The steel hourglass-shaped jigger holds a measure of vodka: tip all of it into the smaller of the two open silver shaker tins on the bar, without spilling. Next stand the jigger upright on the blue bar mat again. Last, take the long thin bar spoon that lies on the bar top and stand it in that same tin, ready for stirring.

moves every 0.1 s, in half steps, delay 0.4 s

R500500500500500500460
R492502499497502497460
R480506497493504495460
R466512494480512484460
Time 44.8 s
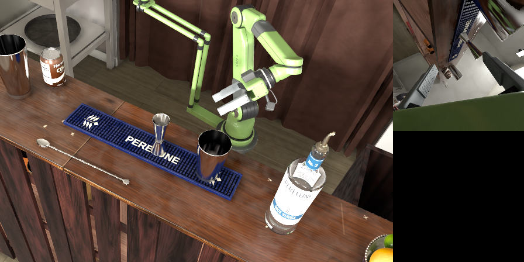C547 R545706465418551474503458409104

R458518493465520469462
R456518492452528458500
R459518491445532453500
R462518488443534453500
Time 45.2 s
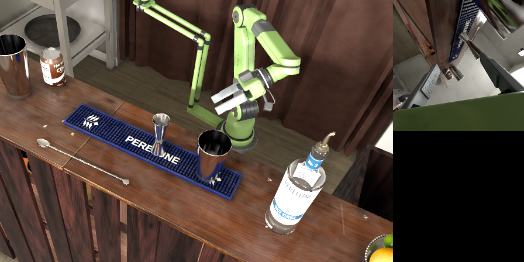C547 R541707464419553474498453412078

R464516487441536452500
R463514484442536450500
R463512484441534452500
R461512483441534452500
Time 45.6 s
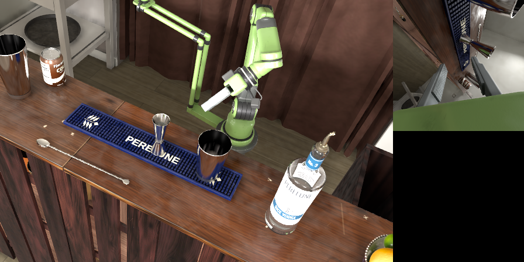C547 R533711462431566469465433435054

R463512484441534452500
R461512483442536450500
R461508483441536452500
R462508481443534453500
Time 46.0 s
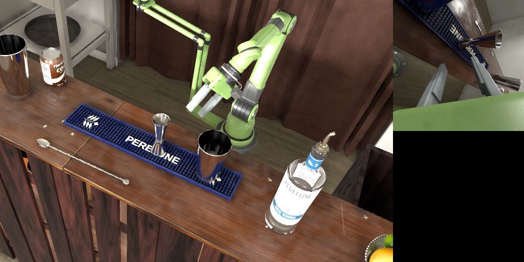C547 R526713459445572456431432475054

R461508479441534452500
R460510476443534453500
R454512474445534453500
R461512474458526465500
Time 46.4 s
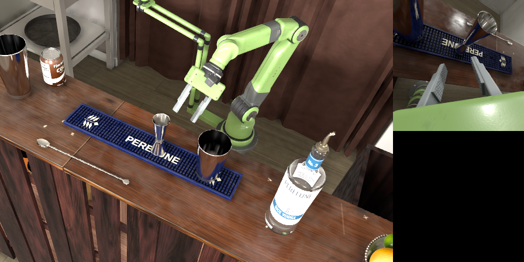C547 R518715456456568441411457516054

R472512479476514480500
R487508484489506494500
R495506492496502499500
R500502496
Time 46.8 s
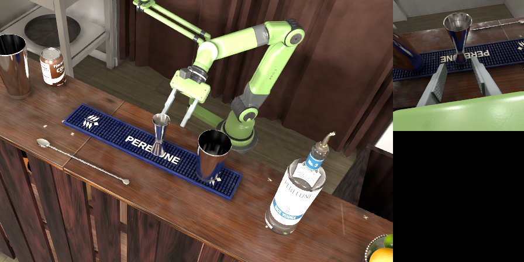C547 R510718452461557428411495544054

hold
hold
R499502497
R492512482
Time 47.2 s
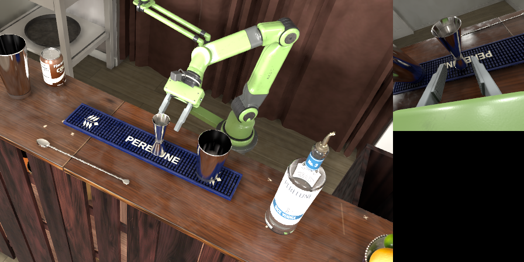C547 R508719449461554426412500547054

R482524463
R474534445
R470538439500500500484
R477532453
R486518475
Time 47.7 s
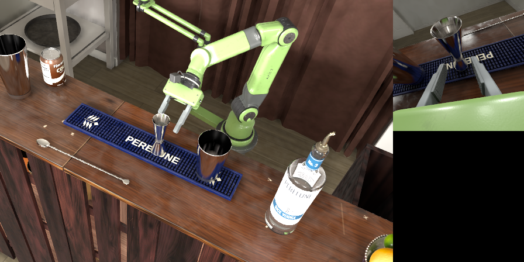C547 R506721446461554426412500547054

R495506492
hold
hold
R500500500500500500472
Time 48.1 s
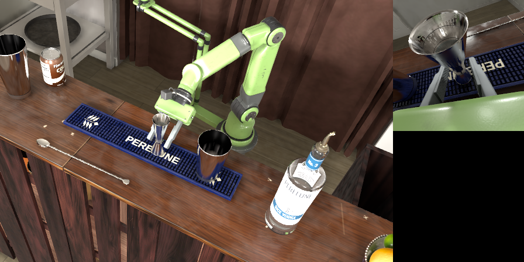C547 R502727437461555426412500547038

hold
hold
hold
hold
hold
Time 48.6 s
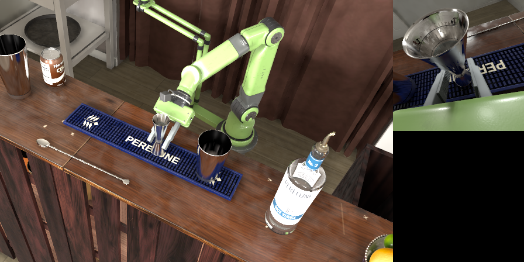C547 R502727437461555426412500547038

hold
hold
R500488500
R503476499500498500500
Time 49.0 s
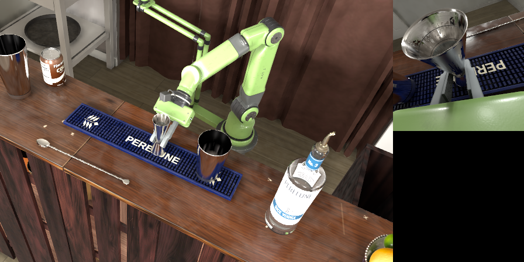C547 R502727437461554426412500547024

R510452495501494503500
R521438491503490503500
R536426484506482507500
R549426478507474509500
R559430475508470512500
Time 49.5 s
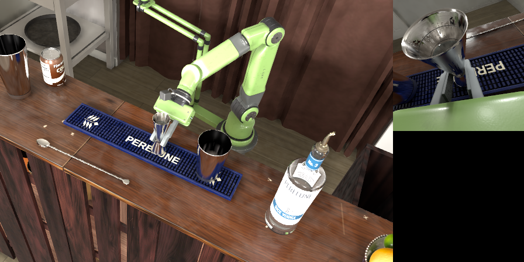C547 R502725437461555426411500546024

R564434473508470512500
R562442472507474509500
R557448474505478508500
R544462480504486506500
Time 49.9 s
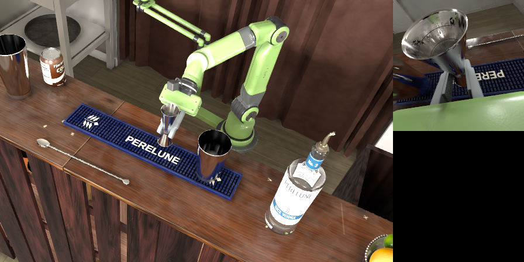C547 R509711433468556423406494534024

R528474487501492503500
R514488492
R505494498
hold
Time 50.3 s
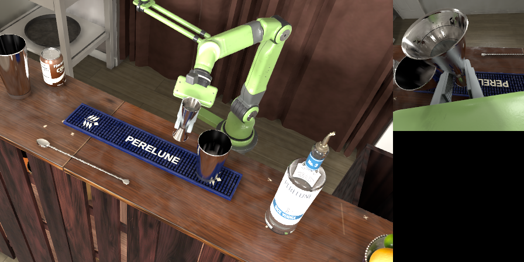C547 R521700428477558422403486518024

hold
hold
R492506503508500514500
R484514509516500530500
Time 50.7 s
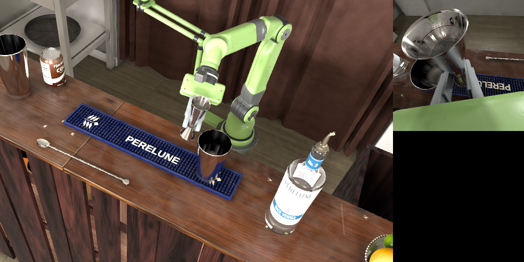C547 R524698427479558422402485516024

R475528516530500552500
R467538520539500566500
R468530518541500571500
R475508514538500568500
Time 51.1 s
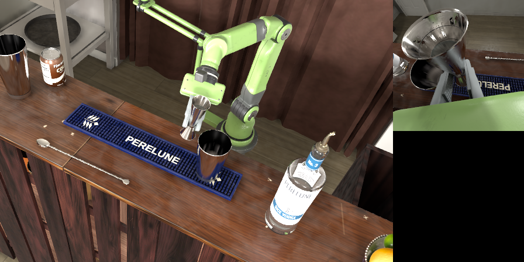C547 R523698428476559423403480515024

R481490512535500565500
R481478510534500562500
R481468510534500562500
R486458508534500562500
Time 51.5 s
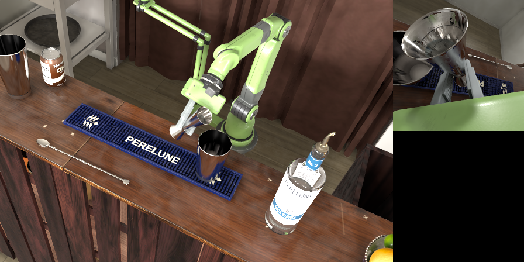C547 R517704431450561438421439505024

R492454503533500560500
R498452499532500557500
R503452497529500554500
R508454497526500549500
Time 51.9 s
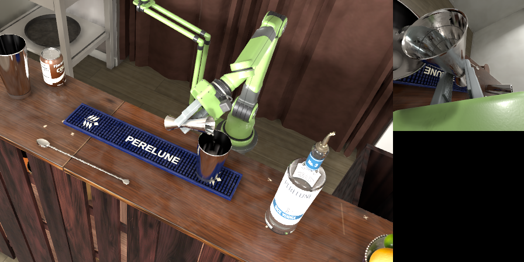C547 R514700433427547451452413487024

R510460495522500543500
R508470495518500532500
R507480494511500521500
R503490497507500511500
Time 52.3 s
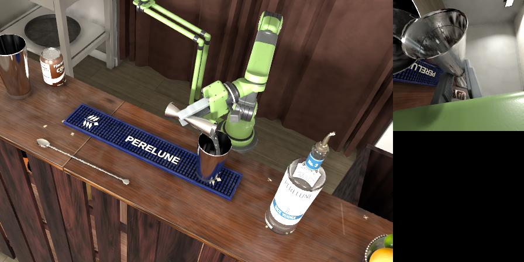C547 R514691432413527458487406468024

hold
hold
hold
hold
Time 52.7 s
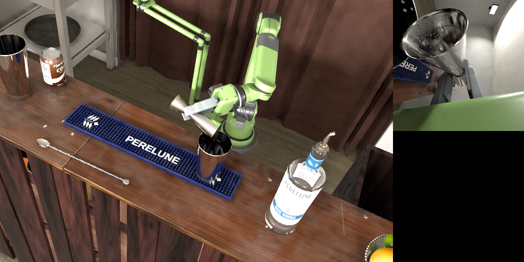C547 R516686431409513460505409458024

hold
hold
hold
hold
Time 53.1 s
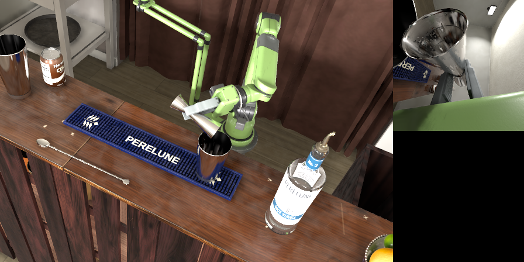C547 R516685431409513460506410457024

hold
hold
hold
hold
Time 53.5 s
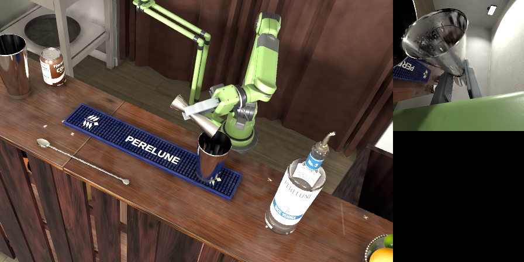C547 R516685432409513460506410457024

hold
hold
hold
hold
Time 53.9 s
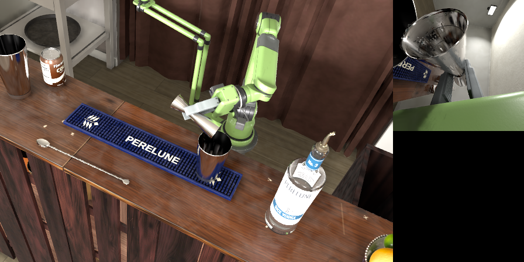C547 R516685432409513460506410457024

hold
hold
hold
hold
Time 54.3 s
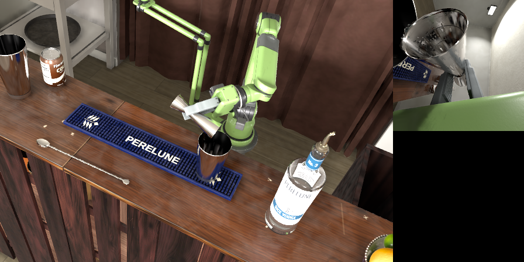C547 R516685432409513460506410457024

hold
hold
hold
hold
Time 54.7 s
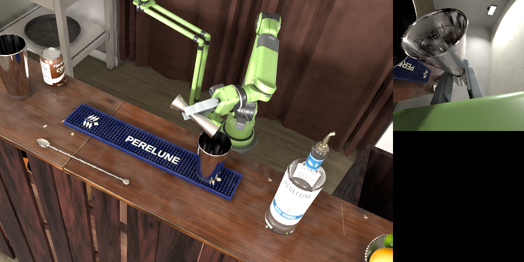C547 R516685432409513460506410457024

hold
hold
hold
hold
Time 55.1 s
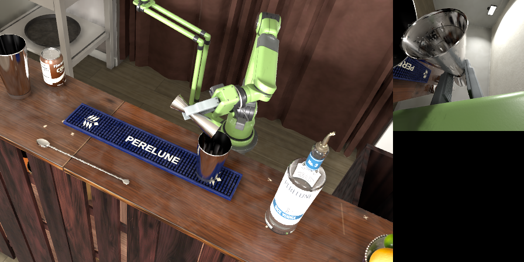C547 R516685432409513460506410457024

hold
hold
hold
hold
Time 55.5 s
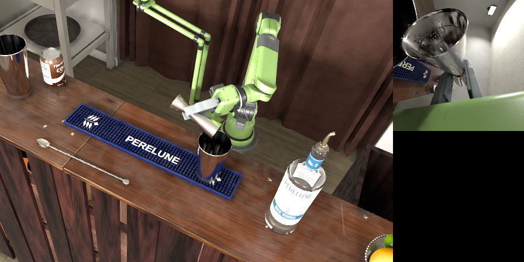C547 R516685432409513460506410457024

hold
hold
hold
hold
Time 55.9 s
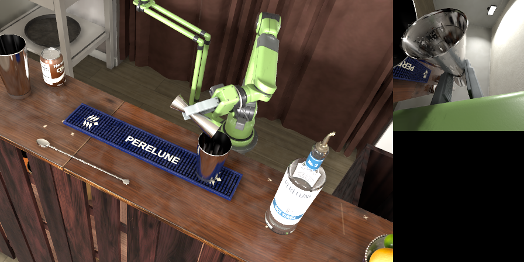C547 R516685432409513460506410457024

hold
hold
hold
hold
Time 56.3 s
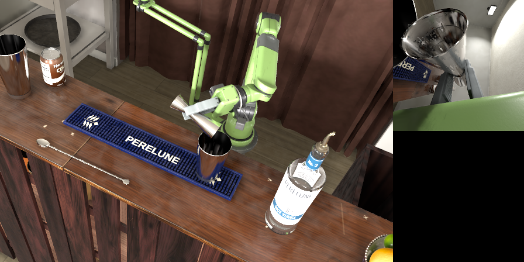C547 R516685432409513460506410457024

hold
hold
hold
hold
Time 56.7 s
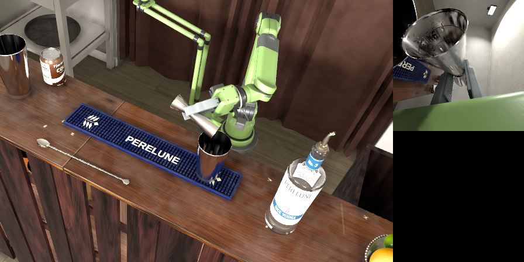C547 R516685432409513460506410457024

hold
hold
hold
hold
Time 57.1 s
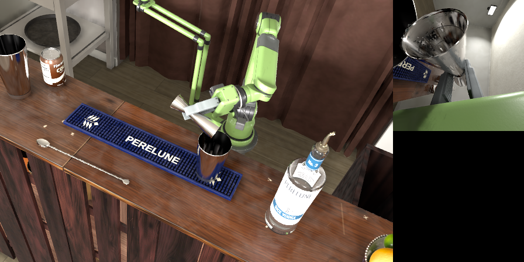C547 R516685432409513460506410457024

hold
hold
hold
hold
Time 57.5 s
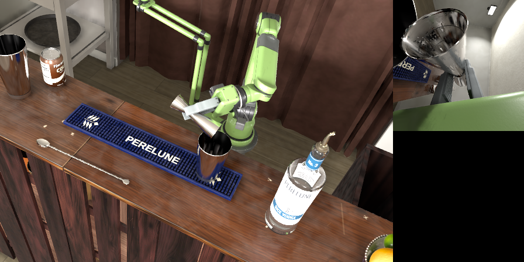C547 R516685432409513460506410457024

hold
hold
hold
hold
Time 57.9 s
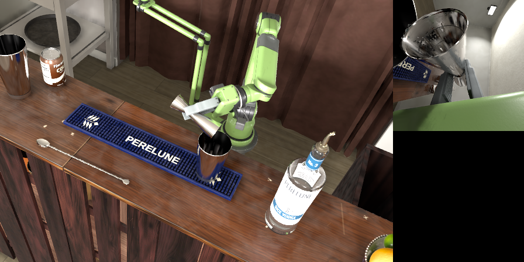C547 R516685432409513460506410457024

hold
hold
hold
hold
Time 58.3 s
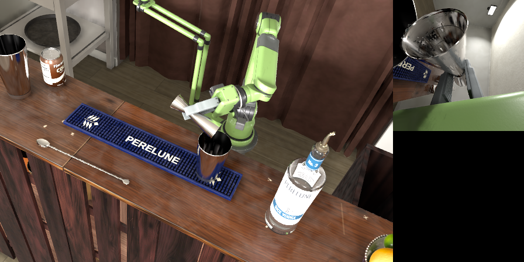C547 R516685432409513460506410457024

hold
hold
hold
hold
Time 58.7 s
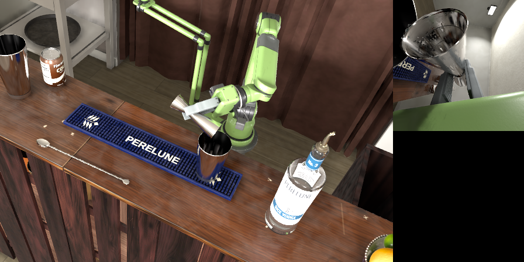C547 R516685432409513460506410457024

hold
hold
hold
hold
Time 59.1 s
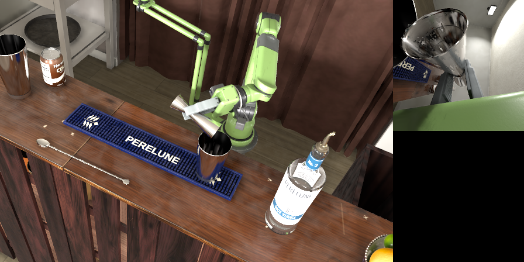C547 R516685432409513460506410457024

hold
hold
hold
hold
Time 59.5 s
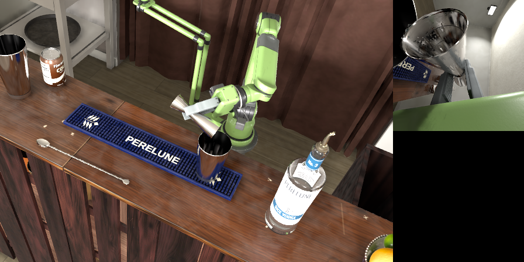C547 R516685432409513460506410457024

hold
hold
R495504502495502496500
R487512506492502488500
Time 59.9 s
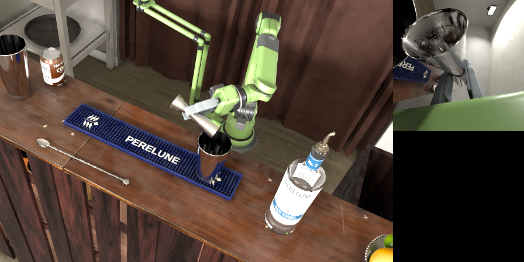C547 R516685432409513460506410457024

R482522508481504476500
R482528508474506467500
R485532507468506460500
R486532508465506457500
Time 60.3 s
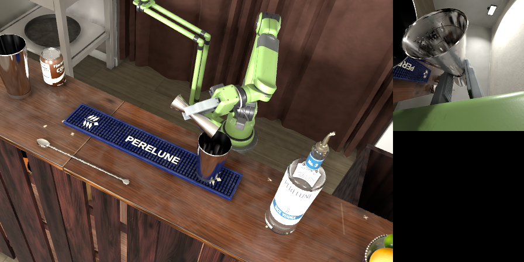C547 R515686432409513461504409459024

R489530507463506456500
R490530505464508454500
R488530504466508455500
R488528504465506457500
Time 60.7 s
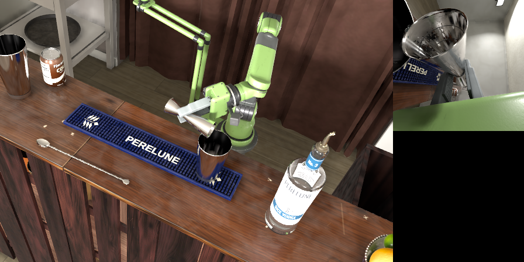C547 R512692433412527460482405476024

R490530505465506457500
R492528505466506455500
R492528503466508455500
R490528503465508457500
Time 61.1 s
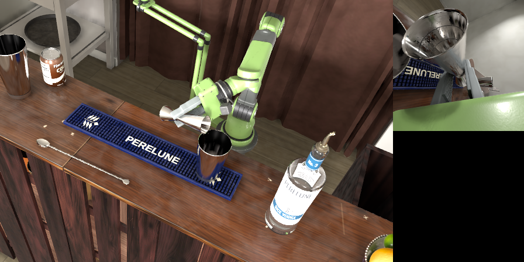C547 R509697434421542456453412500024

R491530501463508456500
R493528502464506454500
R493526502464506454500
R493526502466506455500
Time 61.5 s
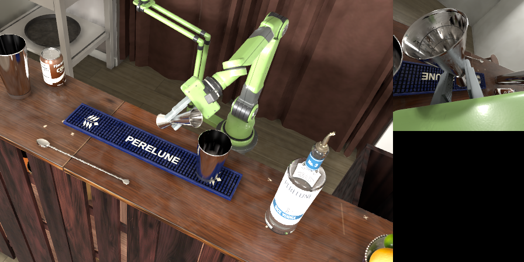C547 R507703435433553448430432521024

R494528500466508455500
R494530500465506457500
R489548502469506465500
R481566506476504474500
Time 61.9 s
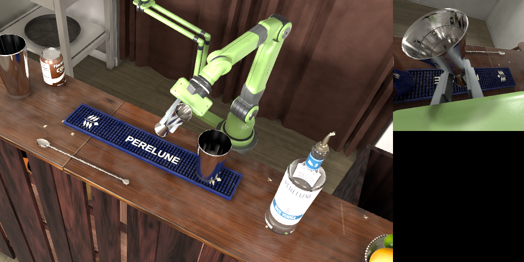C547 R506708436447557438415462538024

R483572506489502485500
R490560505496502494500
R497538501
R500522500500500500500
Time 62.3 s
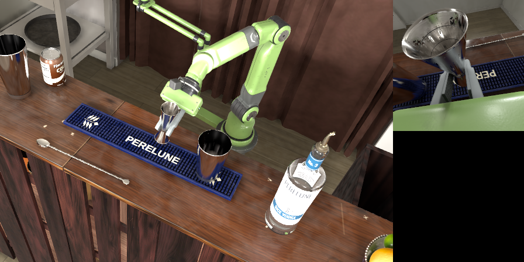C547 R504716436459555428411494546024

hold
hold
hold
hold
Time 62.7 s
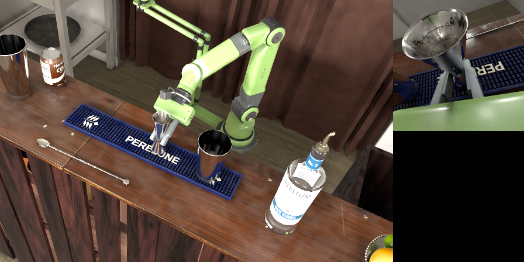C547 R501726437460554426412500547024

hold
R500500500
hold
hold
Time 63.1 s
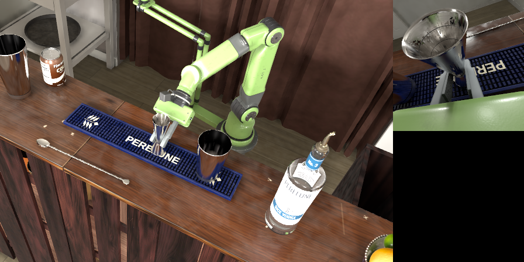C547 R502727437461555426412500547024

hold
hold
hold
hold
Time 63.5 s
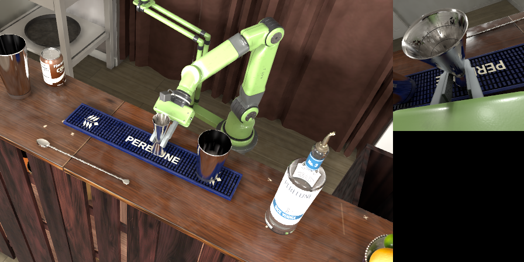C547 R501727437461555426412500547024

hold
hold
hold
hold
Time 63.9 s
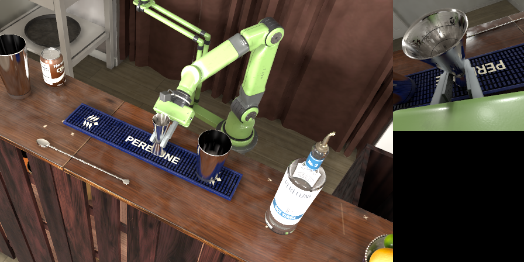C547 R502727437461555426412500547024

hold
hold
hold
hold
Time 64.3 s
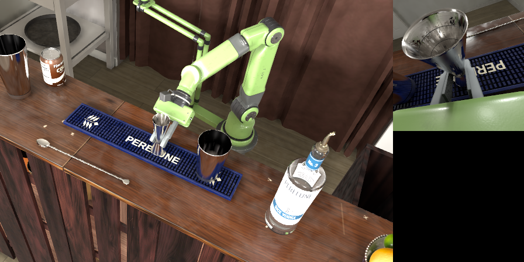C547 R502727437461555426412500547024

hold
hold
hold
hold
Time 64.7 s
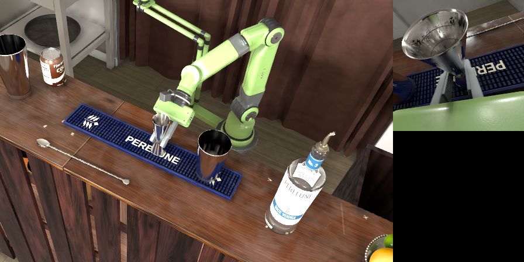C547 R502727437461555426412500547024

hold
hold
hold
hold
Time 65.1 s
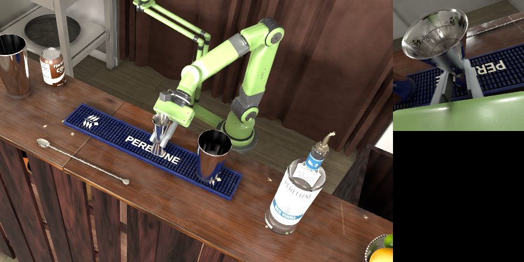C547 R502727437461555426412500547024

hold
hold
hold
hold
